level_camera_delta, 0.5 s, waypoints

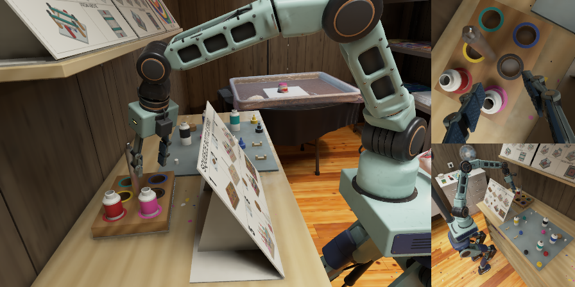R -191 333 659, -25 93 28, 71 -2 70, 60. Base. Camera 1342, -3 40 92, 100 7 0

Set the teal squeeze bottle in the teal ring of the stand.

R561471680497494497500 B500500500
